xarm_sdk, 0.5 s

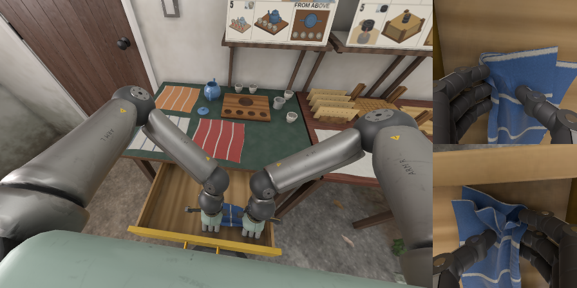R 287 -102 677, 0 0 -100, -100 -1 0, 21, tips 0 -19 143, 23 24 146, 0 20 146, -23 19 146. L 288 46 678, 0 0 -100, 100 0 0, 26, tips 0 21 144, 23 -26 146, 0 -23 146, -23 -22 146. Base. Camera 130 9 1377, 62 8 -78, 13 -99 0
right.set_servo_cartesian([287.3, -101.6, 677.4, 179.9, -0.2, -89.5])
right.set_gripper_position(139)
right.move_thumb(0.0, -18.6, 142.9)
right.move_index(23.0, 24.5, 145.9)
right.move_middle(0.0, 19.7, 145.7)
right.move_ring(-23.0, 18.8, 145.6)
left.set_servo_cartesian([287.7, 45.6, 678.5, 179.8, 0.0, 90.3])
left.set_gripper_position(179)
left.move_thumb(0.0, 21.1, 143.8)
left.move_index(23.0, -25.7, 145.6)
left.move_middle(0.0, -23.1, 145.9)
left.move_ring(-23.0, -21.5, 145.7)
base.move(0.0, 0.0, 0.0)

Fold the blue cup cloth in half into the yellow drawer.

right.set_servo_cartesian([287.0, -101.0, 676.7, 179.9, -0.2, -89.5])
right.set_gripper_position(69)
right.move_thumb(0.0, -14.3, 142.7)
right.move_index(23.0, 17.0, 145.0)
right.move_middle(0.0, 14.2, 145.4)
right.move_ring(-23.0, 14.3, 144.9)
left.set_servo_cartesian([288.4, 46.4, 676.7, 179.8, 0.0, 90.3])
left.set_gripper_position(96)
left.move_thumb(0.0, 14.2, 142.7)
left.move_index(23.0, -17.1, 145.6)
left.move_middle(0.0, -17.4, 145.9)
left.move_ring(-23.0, -16.0, 145.6)
base.move(0.1, -0.1, 0.0)
